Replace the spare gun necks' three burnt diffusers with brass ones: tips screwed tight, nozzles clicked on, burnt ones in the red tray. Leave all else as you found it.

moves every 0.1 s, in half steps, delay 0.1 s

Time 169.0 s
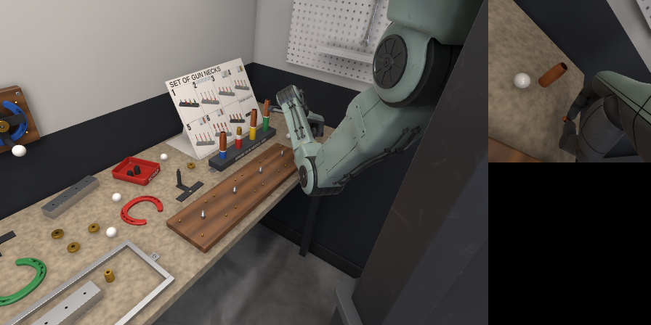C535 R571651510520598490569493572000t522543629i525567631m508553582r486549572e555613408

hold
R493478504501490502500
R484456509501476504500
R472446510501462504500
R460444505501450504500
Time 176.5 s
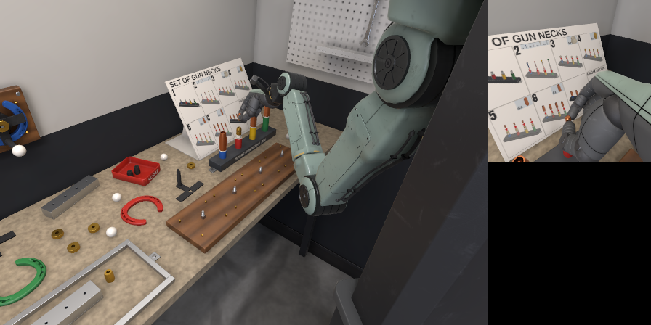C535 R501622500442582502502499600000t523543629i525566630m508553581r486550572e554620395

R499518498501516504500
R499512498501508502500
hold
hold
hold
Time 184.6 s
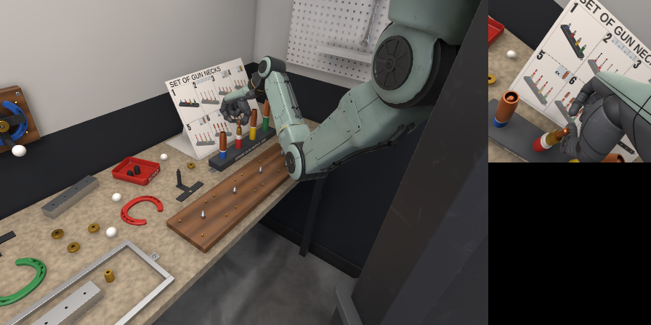C535 R498630505500600500419500558004t519541628i524575631m508552589r486549580e547607415

R516500491500490500500
R511500503500490500500t507495502
R506500515500490500500t505495502
R489500520499490498500
R475500520499490498500t499500500
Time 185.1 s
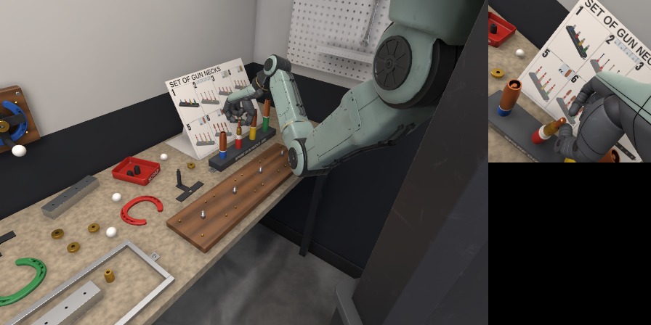C535 R499630507500600499413500549009t527535630i524575631m508552589r486549580e547604419

R467500514502490499500t497502499
R466500504502490501500t496503499
R473500485500490500500t497502499
R483498471500488500500
R497498476501488502500
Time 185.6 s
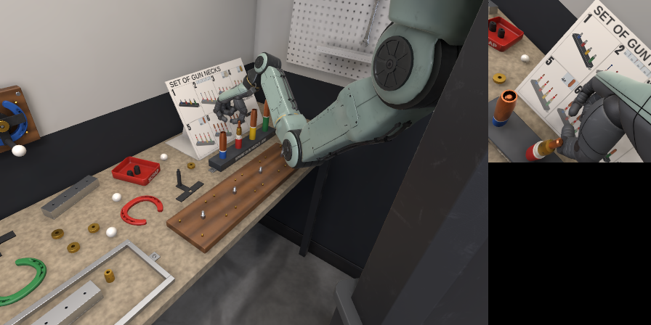C535 R492630506500600500408500540006t520538629i524575631m508552589r486549580e544602421

R509500481500490500500
R515500481500490500500t504499501
R518500482500490500500t505498501
R519500486500492500500
R519500488500492500500t507496501
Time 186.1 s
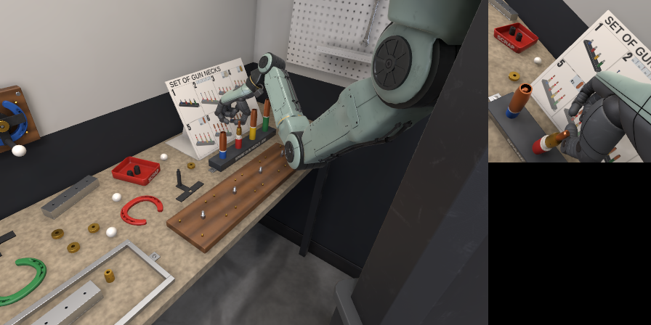C535 R495630504500600500405500531004t519541628i524575631m508552589r486549580e546602421

R521500492500490500500
R518500497500490500500t507495501
R510500507500490500500t507495501
R501498516500490500500t506495501
R484498517500490500500
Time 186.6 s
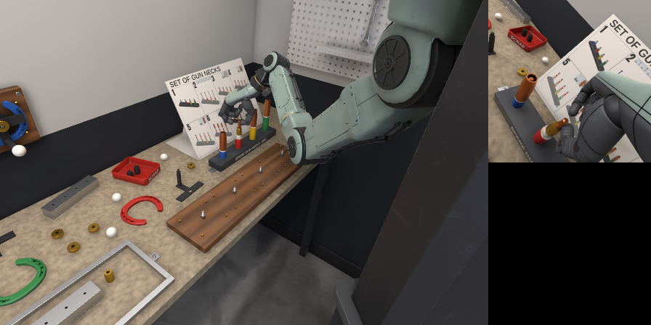C535 R498630505500600500402500520008t526536629i524575631m508552589r486549580e547599425

R470500511500490500500t499500500
R463500500500490500500t496502500
R466500491500490500500t496503500
R479498477502490499500t497502500
R495498468502490499500
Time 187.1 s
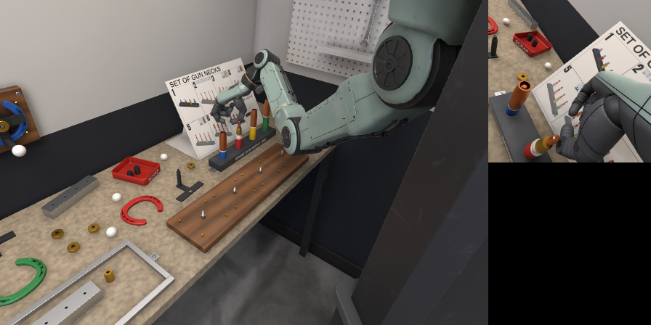C535 R490630504500600500400500510007t523538629i524575631m508552589r486549580e543596427

R507500475500490500500
R516502485498488501500
R522500489498490501500
R522500489500492500500t505498501
R523500493500492500500t506498501
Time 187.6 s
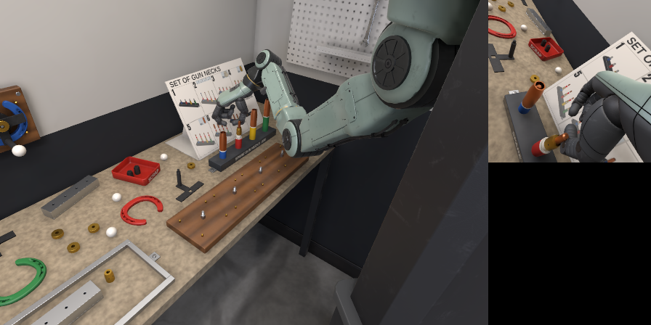C535 R493630501500600500400500499004t519540628i524575631m508552589r486549580e544597427

R524500495500490500500t507497501
R522498498500490500500t507496501
R518498503500490500500t507495501
R510498512500490500500t507495501
R496498516500492500500t506495501
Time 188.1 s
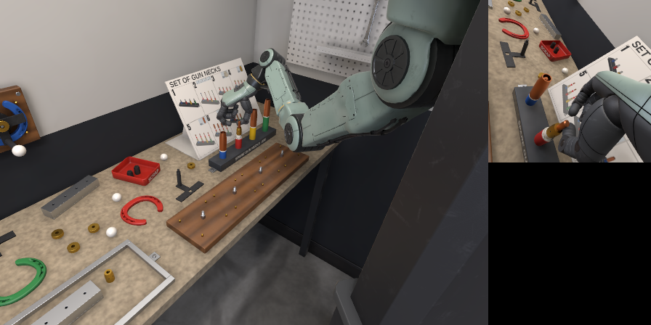C535 R497630503500600500401500489006t523539628i524575631m508552589r486549580e545594429

R480500510500492500500
R468500499502490499500t498500500
R466500489502488499500t496502500
R470498482500488500500t496503500
R488498472500490500500t497502500
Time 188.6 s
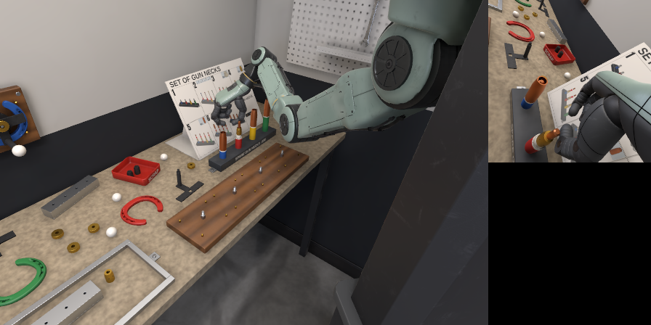C535 R489630502501600500402501478007t524537629i524575631m508552589r486549580e541589433

R505500467501490502500
R515500479501490502500
R518502491498490501500t503500500
R515500496t505499500
R509500495t506498500
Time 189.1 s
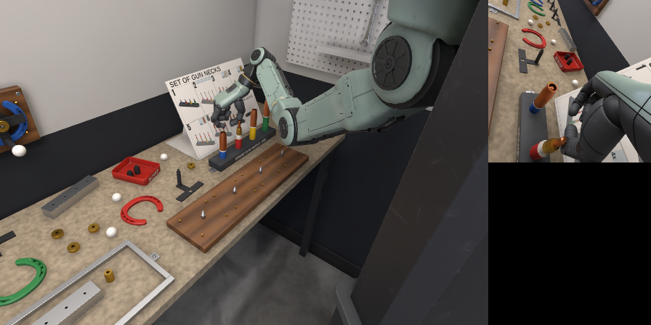C535 R491630498500600500405500469005t518540628i524575631m508552589r486549580e541591431

Rt507498500
hold
R505500494t508498501
R513500496500498500500
R522500498500492500500t508499501
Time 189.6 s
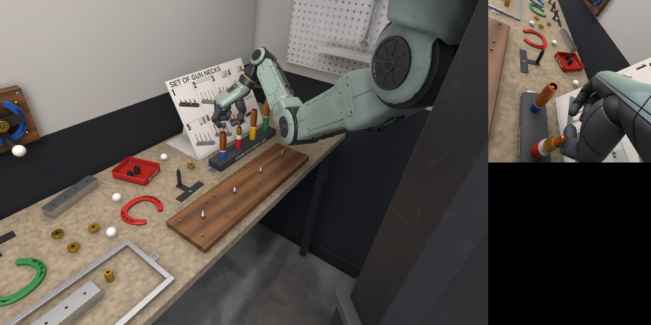C535 R492630499500600499405500468006t520539628i524575631m508552589r486549580e542590432

R527500499502492499500t508498501
R527500500502492499500t509497501
R524500503500492500500
R521500508500492500500t509495502
R525498507500492500500
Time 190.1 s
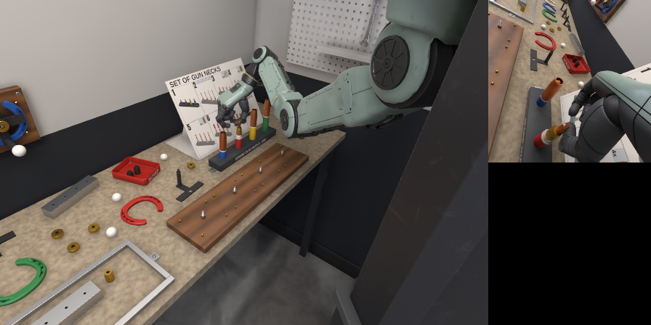C535 R495630501500600500409500458004t523541628i524575631m508552589r486549580e542585436

R528498502500492500500t507494502
R525494493500490500500t506495502
R518488489501490502500t501498501
R508492493t495502499
Rt493503499
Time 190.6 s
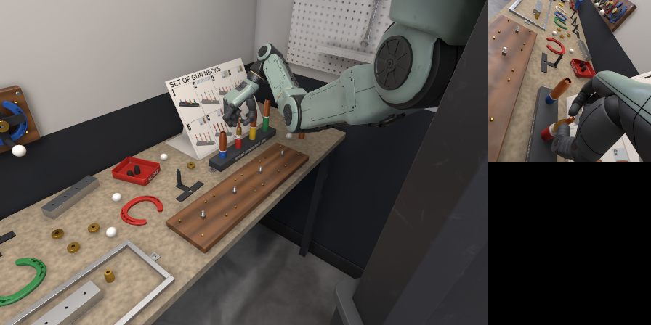C535 R501629500500600500413500451010t529535630i524575631m508552589r486549580e544584437

hold
hold
hold
hold
R498498501
hold
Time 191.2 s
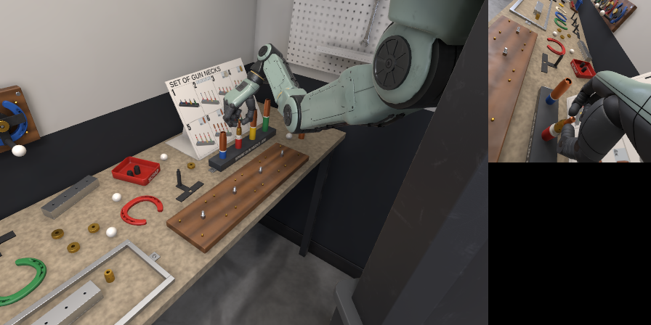C535 R501629500500600500413500451007t523538629i524575631m508552589r486549580e544585437

hold
hold
Rt500502500i500496500
Rt499503500i500495500
R499500498i500495500
Rt500503500i501494500
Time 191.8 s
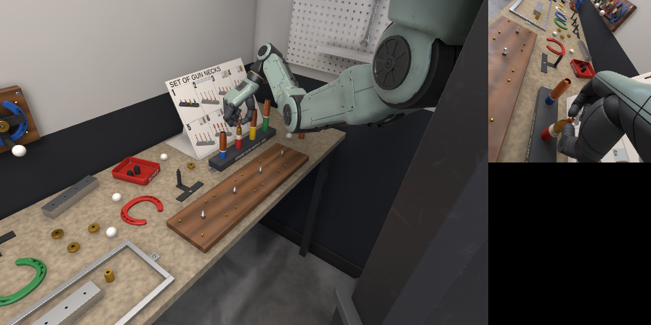C535 R500629500500600500413500451002t522540629i524571631m508552589r486549580e544585437

Rt501503500i501494500
Rt501504500i501494500
Rt501504497i501495497
Rt502515491i503486490m500500497r500500497
Rt503524484i505478483m500500496r500500496
Rt504527482i506476481
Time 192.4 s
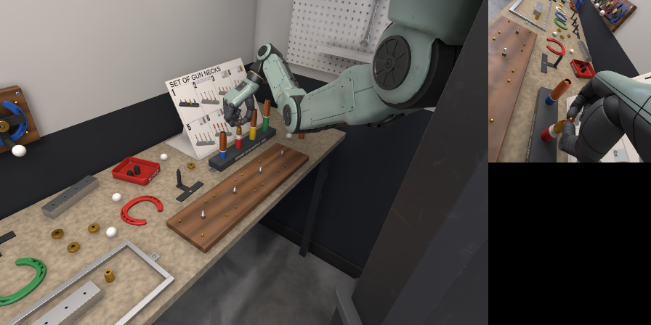C535 R500629499500600500413500451000t522542629i525566631m508552589r486549579e544585437

R502498501502516499500t504528483i506474481m500500496r500500497
R502498501501546498500t503524486i505477484m500500496r500500497
R502498501500568500500t503520489i504480487m500500496r500500497
R502498501500574500500t503517491i504483489m500500496r500501497
R502498501500576500500t504519489i504480487m500500496r500501497
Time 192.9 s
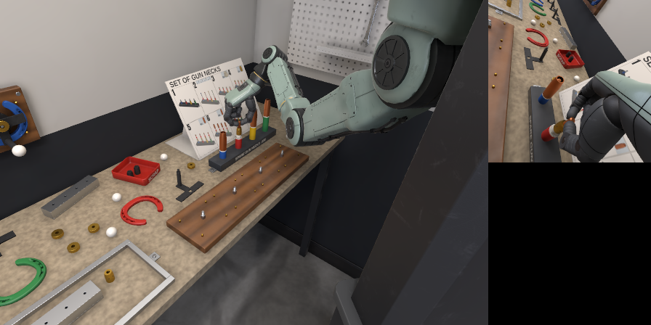C535 R500629500499600499401499486000t521543629i525566631m508552582r487549573e548597427

R502500501501576498500t505522486i505478484r500501497
R504498501501576498500t505525484i506476482m500500497r500501497
R504498501500574500500t505527482i506474480m500501497r500501497
R504498501500574500500t506527482r500501498
R504498499499576498500t507526483i506475481m500502498r500501498
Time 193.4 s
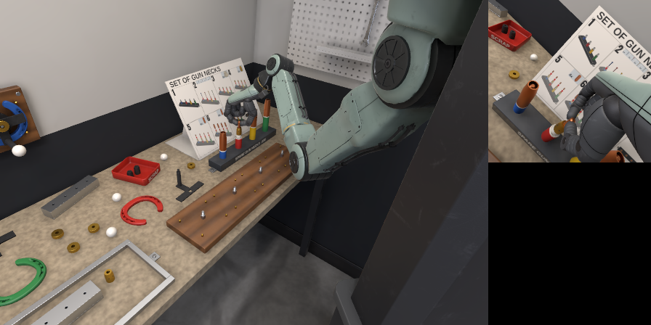C535 R501629500499600500413499549000t520543628i525566631m508553577r486550569e549608414

R504498499499576498500r500501499
R504498499499576498500t508527483i506474480
R504498499499576498500t508526483i506475481
R503498497499576498500t508522486i505478484m500500499r500501499
R503498497498576499500t508518489i504481487m500500498r500501498
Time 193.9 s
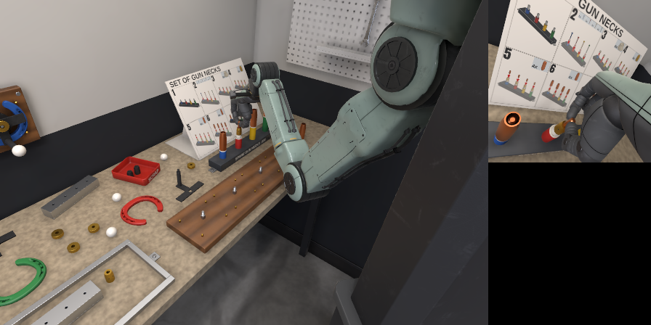C535 R501629500499600500467499595000t518544628i525566631m508555575r486552567e544614403

R501498496498576499500t507515492i503484490m500500499r500501499
R501498496499576498500t508518489i504482488
R498500494499576496500t508521487i504480486m500500501r500500501
R497498497498562499500t509524485i505478484
R495498497498532499500t509526483i505476482m500500501r500499501
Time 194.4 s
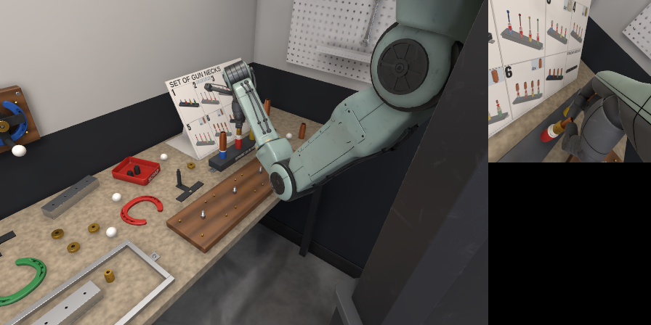C535 R503629499499600501538499592000t518543629i525565631m508555574r486553566e534611403

Rt511527482i506475481
hold
Rt511527481
Rt506516491i503485491
Rt501502499i501498499
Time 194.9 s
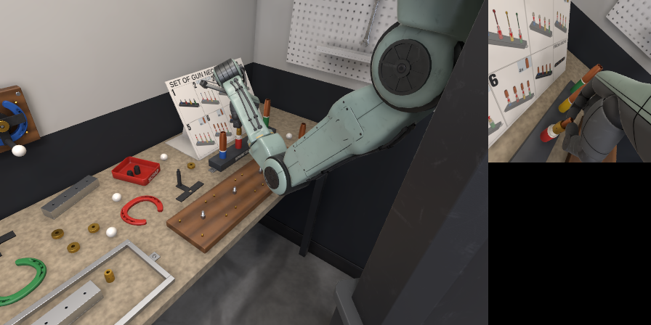C535 R503629499500600500551500586000t517544629i525565631m508555575r486552567e532609405

Rt500499500i500501500
hold
Rt501498500i500501500
Ri500500499
Rt501495500i500503499
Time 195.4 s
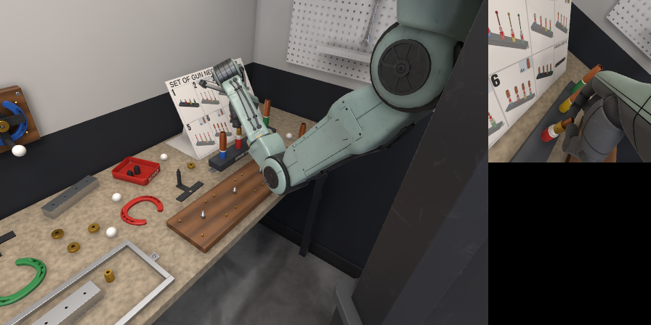C535 R502628499500600500551500586001t517542629i525568632m508555575r486552567e531609405

Rt502493499i498509498m500499506r500498505
Rt503491501i498514498m500499507r500498506
Rt503490501i498513499m500497509r500500508
Rt503494500i499507500m500499509r500499507
Rt502498499i500502501r500499506
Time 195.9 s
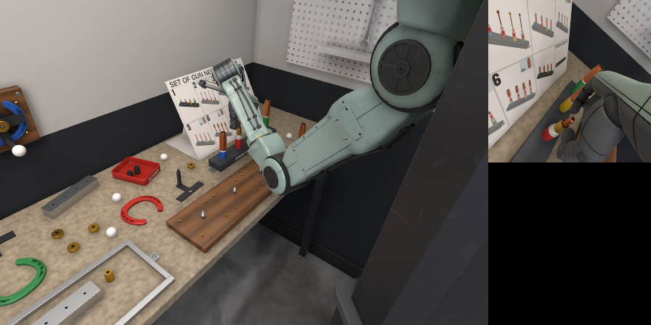C535 R502628499500600500551500586018t521530629i523583630m508552585r486550575e531609405

R500492500500498500500m500501504r500498504
R498472501500496500500m500500502
R510458507500494500500
R537454519500492500500
R561458530500490500500
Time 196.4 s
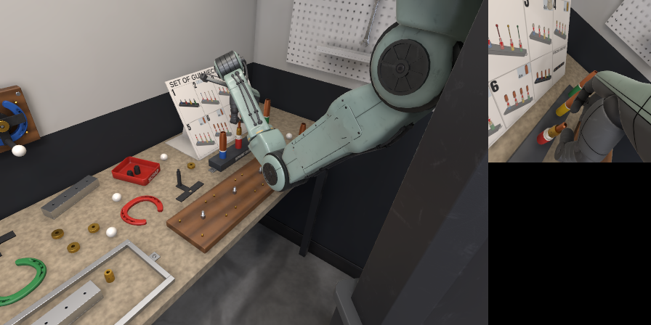C535 R504622500500600500548500588018t522530628i523583630m508552589r487548579e531608407

R578462540500490500500
R586470546500490500500
R589482547500488500500
R589490547500488500500
R588498545500490500500
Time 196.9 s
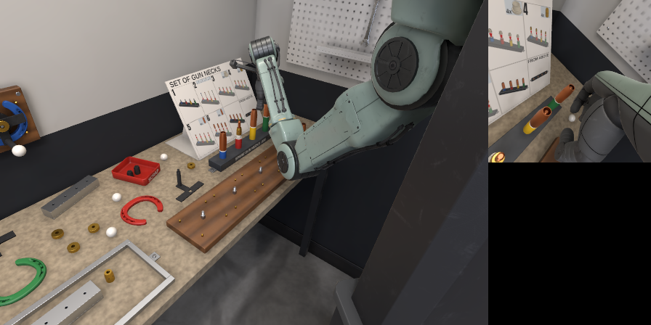C535 R528614513500600499537501593018t522530628i523583630m508552589r487548579e543605416

R586508546502490499500
R586518546502488499500
R584528544500488500500
R579540542502490499500
R576548540502490499500
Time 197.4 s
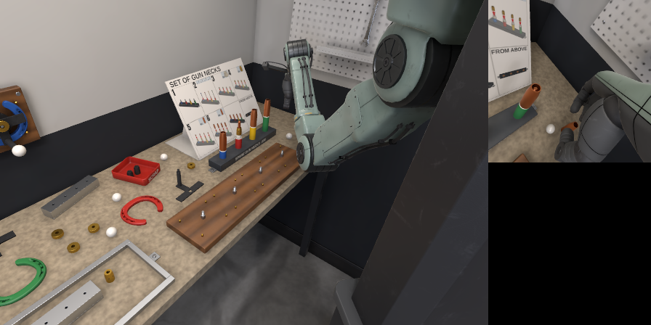C535 R551620526500600499527501596018t522530628i523583630m508552589r487548579e556604421

R571556538502488499500
R562556534502490501500
R551552527502492501500
R539542520502494499500
R525534514502496499500
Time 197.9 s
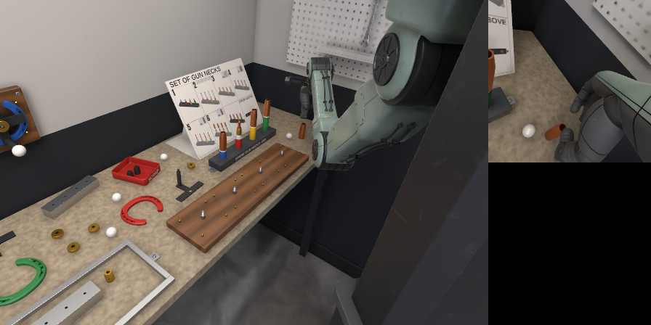C535 R568634534500600499518501598018t522530628i523583630m508552589r487548579e565603422

R513522509502498499500
R505510503
R500502500
hold
hold
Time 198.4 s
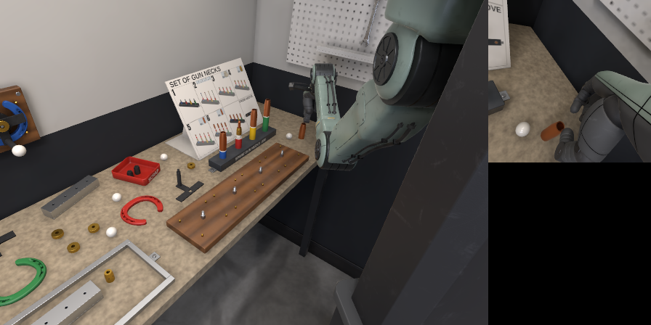C535 R569637535500600500517500599018t522530628i523583630m508552589r487548579e566603422

R498514499
R498530499
R498538499
R498540501
R500532500
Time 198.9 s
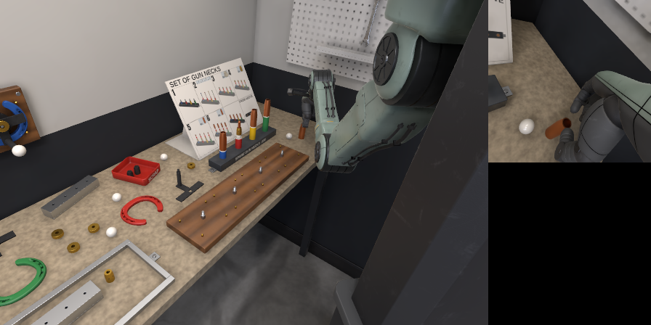C535 R569643535500600500517500599018t522530628i523583630m508552589r487548579e565604421

R499522498
R500510500
hold
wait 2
Rt500503500i500497500
Rt500505500i500495500
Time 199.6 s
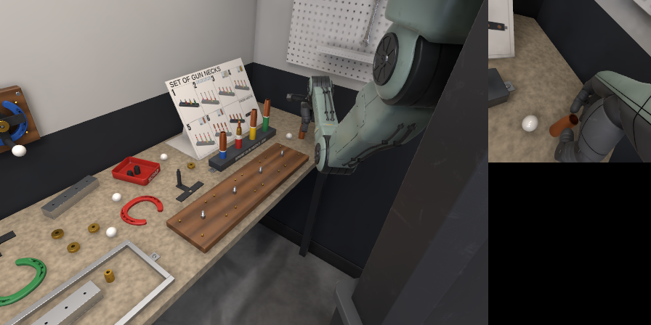C535 R569647535500600500517500599017t522531628i523582630m508552589r487548579e565605420

Rt500504500i500495500
Rt500503500i501495500
Ri501495500
Rt500501500i501495500
Rt500502500i500495500
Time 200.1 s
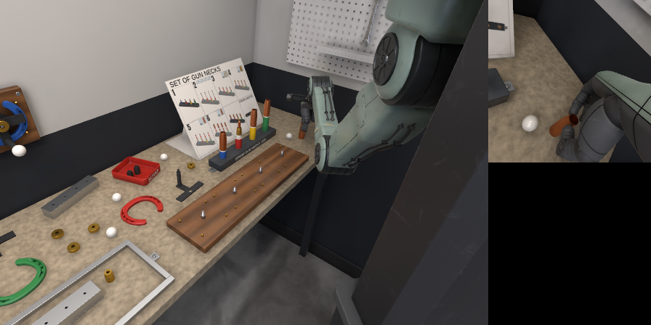C535 R569647535500600500517500599009t522535629i524574631m508552589r487548579e565605420

Rt500503500i499500500
Rt500503499i500496498m500500499r500500499
Rt501508496i502492495m500500496r500500497
Rt502511494i503487493r500500496
Ri502488494m500500496
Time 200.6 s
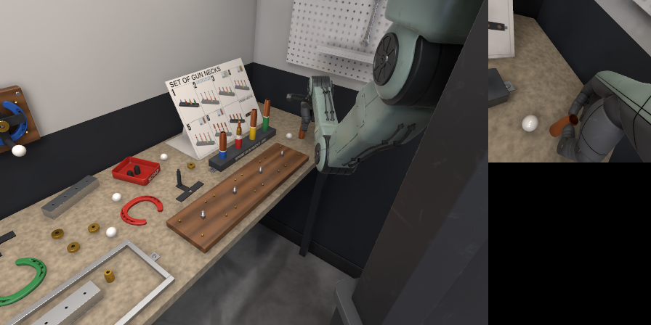C535 R569647535500600500517500599007t522537628i524573630m508552587r487548577e565605420

R499488498500496500500t501513495i502487494m500500496r500500497
R497468497500494500500m500500496r500500497
R490446495500490500500m500500496r500500497
R480428489500486500500m500500496r500501497
R468418482500482500500m500500496r500501497
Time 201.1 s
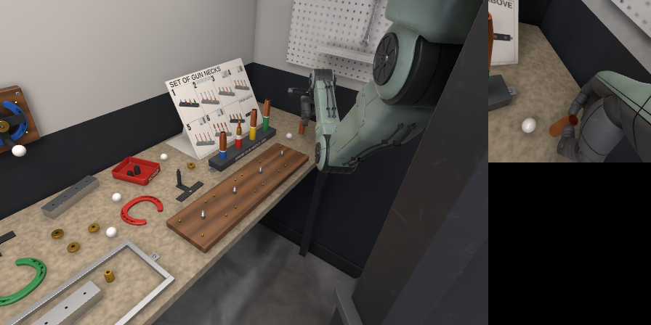C535 R567637534500600501510499600007t522537629i524573631m508552580r487548572e565604421

R453416476498480501500
R439420470498480501500t502513494m500501497r500501497
R429428464498480501500
R422440460498478501500
R417448457498478501500m500501499r500502499
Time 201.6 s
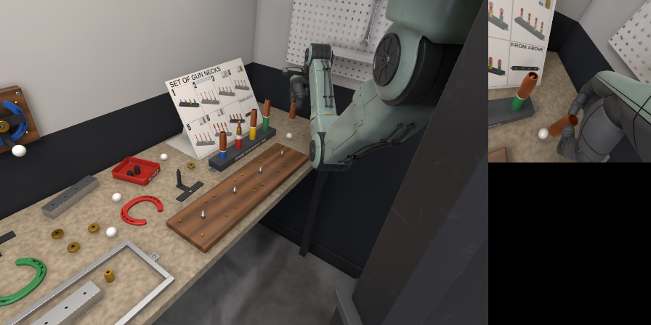C535 R550616525500600501490500600007t522537629i524572631m508553576r486550568e560604422

R412456455498480501500
R409464453498480501500
R407472452498480501500
R405476453498480501500
R407484452498480501500
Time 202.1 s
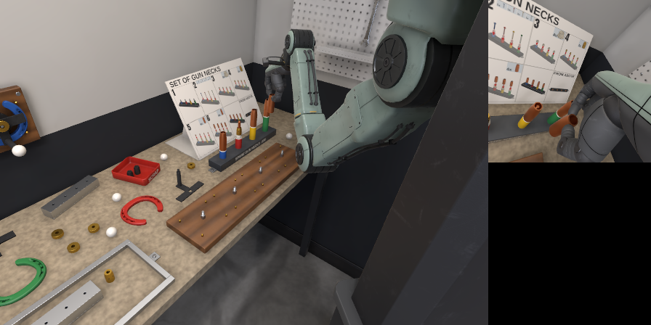C535 R525607512501600500472500596008t522537629i524572631m508554575r486552568e551604419

R407492452499480502500
R414500456499480502500
R429506462500482500500
R446514472500488500500
R463518481498492501500
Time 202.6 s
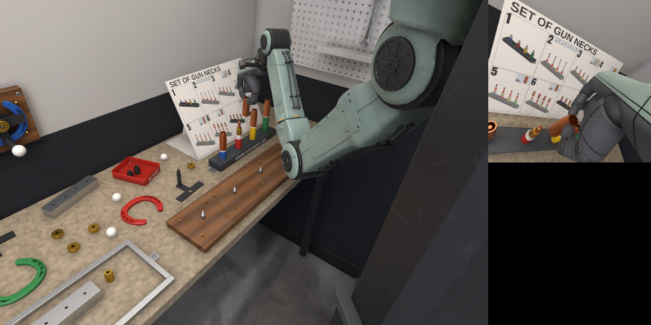C535 R504608501501600501456500590008t522537629i524572631m508554575r486552568e543607414

R480514489499494502500
hold
R499500498
R500498500
hold
R500504500
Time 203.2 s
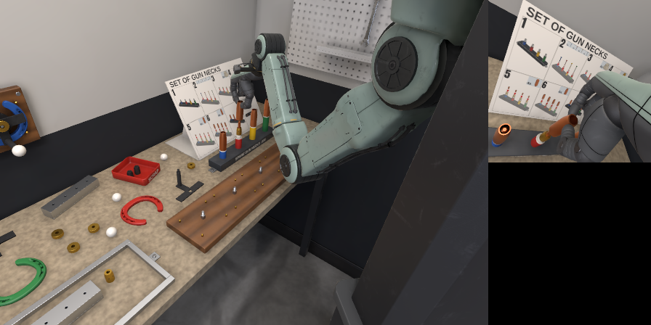C535 R502609500500600500454500589008t522537629i524572631m508554575r486552568e542607413

R502514499
R502526499
R500538500
R500540500
R500536500
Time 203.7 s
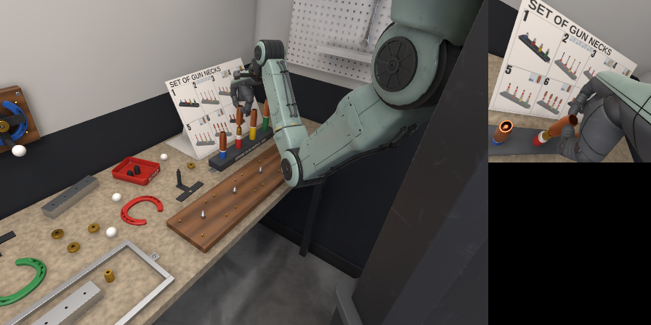C535 R502616500500600500454500589008t522537629i524572631m508554575r486552568e544610410

R501532498
R501528498503500503500
R500522500506500505500
R502520499
R500518500500500500500
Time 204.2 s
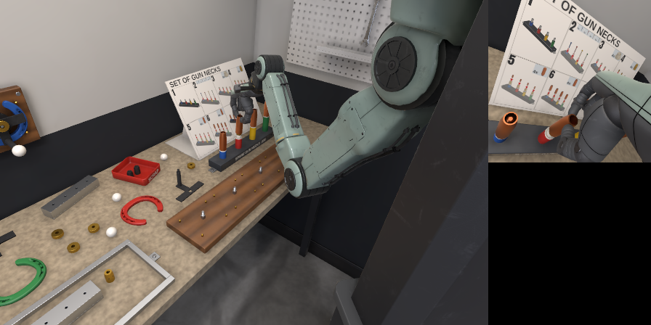C535 R502624500498600502454497589008t522537629i524572631m508554575r486552568e546613405

R498518501497500497500
R498512501496500495500
hold
hold
hold
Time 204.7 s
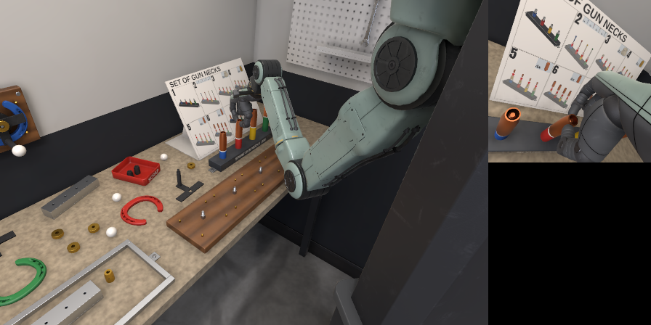C535 R502628500500600500454500589008t522537629i524572631m508554575r486552568e545613405

R500508500t502520490i503482490m500500501
R500518500t503525486i505477486
R499524498i505476485
R499532498t503526486
R500540500
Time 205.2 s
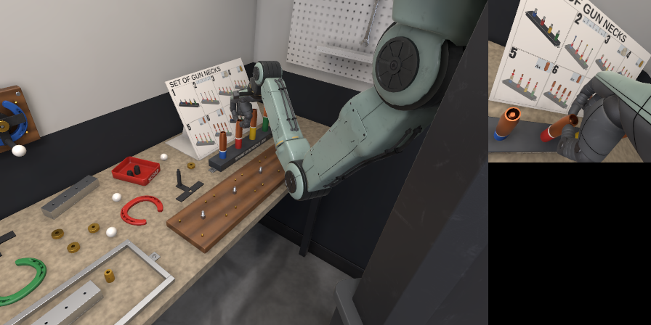C535 R502628500500600501454499589008t522537628i524573631m508554576r486552568e545613404

R500544500i505475485m500500499
R500544500
R500542500
R500532500
R500518500
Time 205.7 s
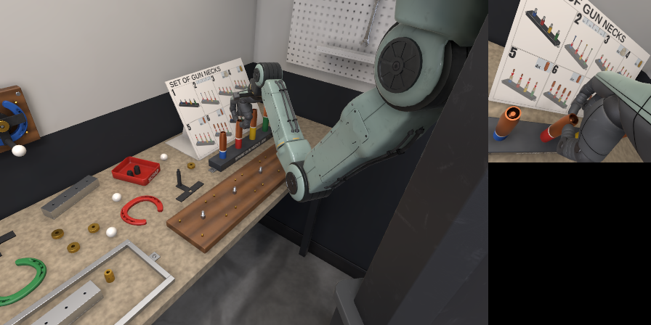C535 R502628500499600502454498589008t522537628i525573630m508554575r486552568e545614404

R500506500
R499496498
R499494498
R499496498
R499500498
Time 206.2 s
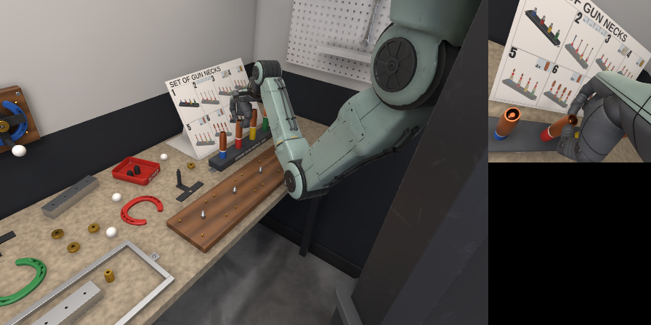C535 R502628500500600500454500589007t522537629i525572632m508554575r486552568e545613405

R499504498
R499506498
hold
hold
R500500500500500500500
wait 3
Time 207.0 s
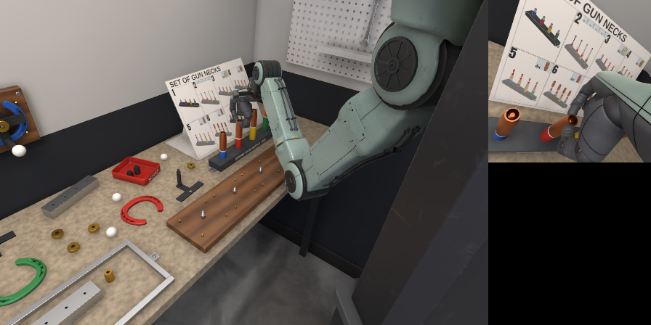C535 R501628500500600501454500589007t521537629i524572632m508554575r486552568e545613405

Rt502517492i502484491
Rt500503499i500497499
Rt500499500i501500500
Ri501501500
Rt500499500
Rt501499500i500501500
Rt500495500i499504500
Rt501491501i499510499m500499506r500498505
Rt500493499i498509498m500499507r500497508
Rt500498499i499505499m500500507r500497508
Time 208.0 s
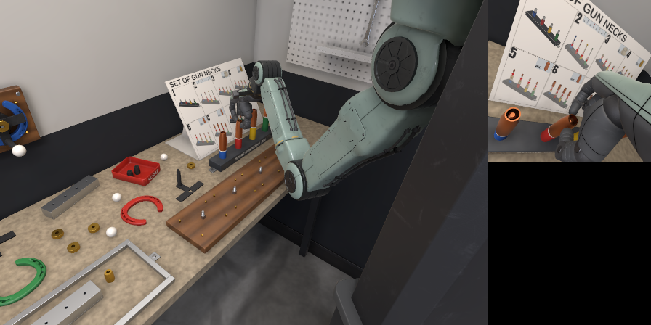C535 R502628500500600501454500589020t522528630i524582631m508553580r487550572e545613405

Rt500502499m500500507r500499506
Rm500500506r500500504
R500494500m500499505r500500503
R501482502499498502500m500499503
R499466498495496506500r500500501
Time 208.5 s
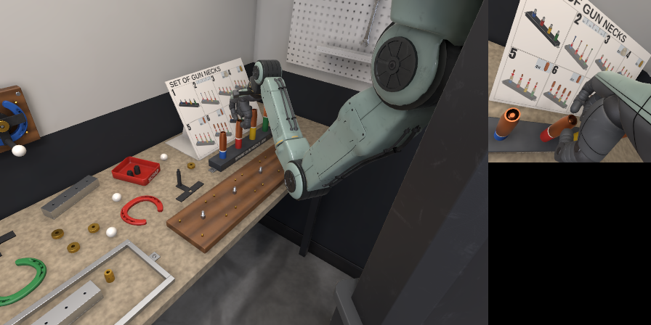C535 R502626500499600500454500589019t522530629i523583631m508552589r487548579e545613406

R494450487494496508500m500500501
R481446472495494510500
R462460449493492512500
R448486434493492512500
R443516433493492510500
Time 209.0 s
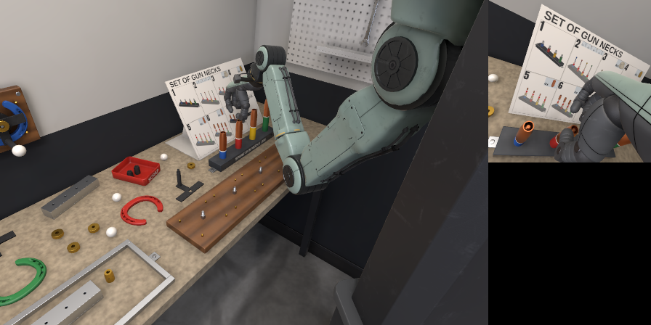C535 R494616489490599495449499586018t522530629i523583631m508552589r487549579e544612406

R453542447493490510500
R477562471491492511500
R495568491491494511500
R502562501495496510500
R502548501498498507500
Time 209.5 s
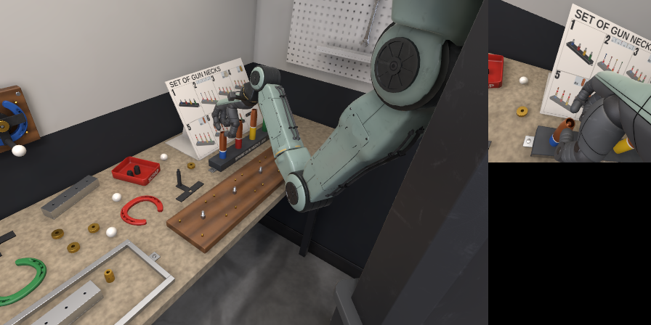C535 R487629481482598487443501582018t522530629i523583631m508552589r487549579e546617398

R502532501
R502520501
R501510502500500500500
hold
hold
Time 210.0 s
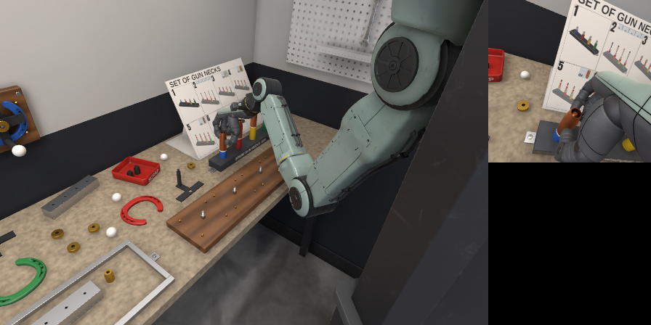C535 R488636482480597486442500582018t522530629i523583631m508552589r487549579e548618395

hold
Rt500503500i500497500
Rt500505500i500495500
R502498499i500495500
Ri501495500
R500500500t500498500i501495500
Rt500496500i501495500
